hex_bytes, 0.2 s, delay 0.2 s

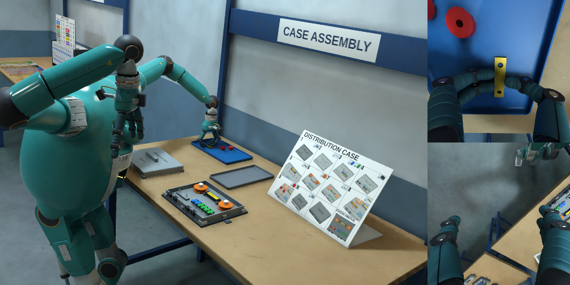R -186 399 1032, 1 100 0, 19 0 98, 126, tips 0 -75 146, 12 74 147, -12 74 147. L 44 776 2048, 0 100 0, -81 0 -58, 13, tips 0 17 129, 12 -14 130, -12 -13 131. Base. Camera 780, 3 34 94, 100 -9 0

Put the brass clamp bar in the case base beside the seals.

80080080080080080000080080080080080080080080080084484470C800800800FFF8007F180180080E7F9800800800800800800
